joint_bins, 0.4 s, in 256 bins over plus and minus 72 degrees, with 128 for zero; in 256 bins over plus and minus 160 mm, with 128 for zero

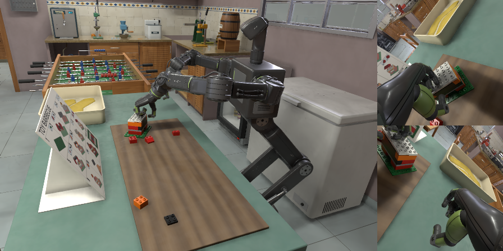R joints 95 52 -90 119 61 -75 65, 487 -174 88, 1 -1 -100, 99 10 0, 27, tips 16 18 106, 17 76 108, 6 43 74, -10 40 66, -21 39 60. L joints 103 29 -104 93 73 -55 52, 572 60 86, 0 -1 -100, -94 35 -1, 12, tips 17 -27 106, 18 -65 105, 7 -43 73, -10 -41 63, -22 -39 56. Torso joints 346. Base. Camera 606 1221 581, -19 -89 -42, -98 19 4

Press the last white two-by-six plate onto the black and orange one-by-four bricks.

128 128 128 127 128 128 128 72 128 128 128 128 128 128 128 128 128 128 128 128 128 128 128 123 128 127 127 123 131 130 37 128 128 128 128 127 130 128 128 128 128 128 130 128 128 129 128 128 128 128
